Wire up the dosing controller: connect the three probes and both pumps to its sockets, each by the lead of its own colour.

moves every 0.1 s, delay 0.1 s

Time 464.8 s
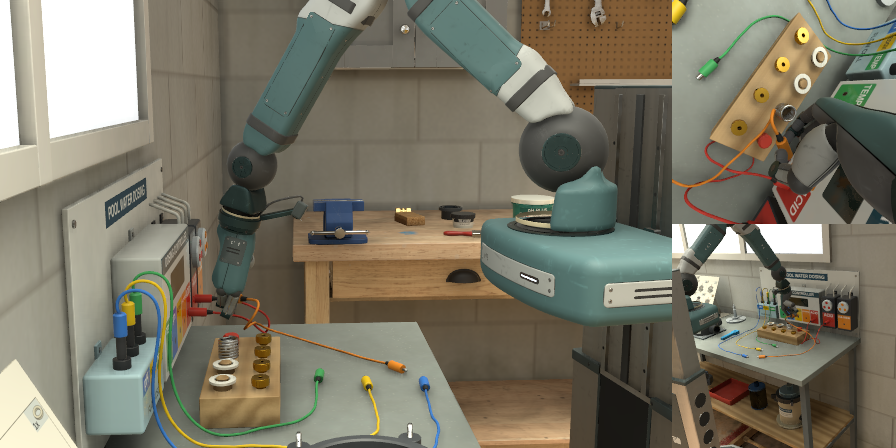C510 R457587570482572567480564426003t518534606i518559607m506545563e520460540

R491506500506484502500
hold
R500500500
hold
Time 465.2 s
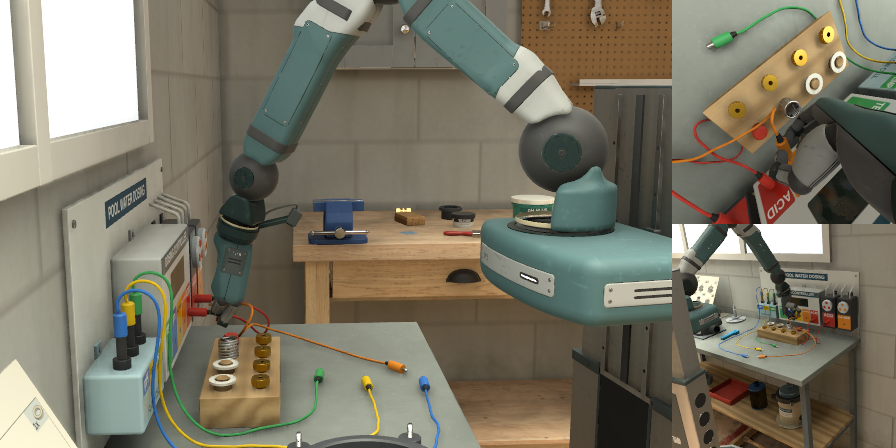C510 R453589570467567567492569428004t517534606i518559607m506545563e518462540

R499500500501499501500
R492504500503493501500
R485509501505489502500
R483510501504491501500
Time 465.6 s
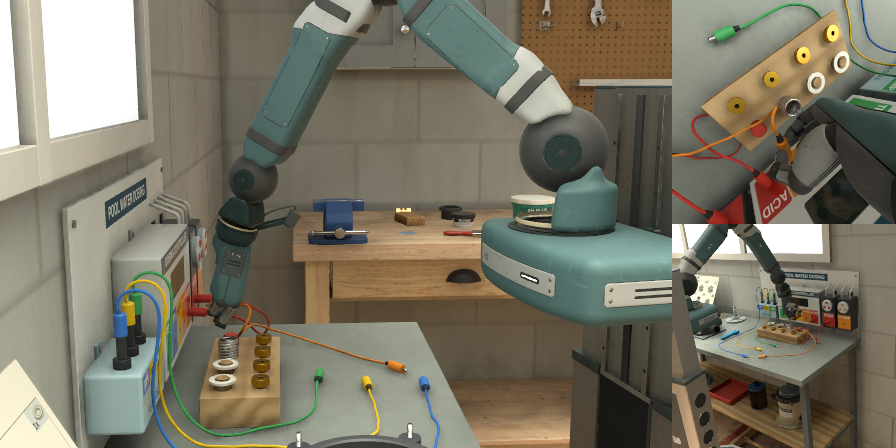C510 R451590570462564566496570429004t517534606i518559607m506545563e517462540

R485508501
R492504500500499500500
R497502500
hold
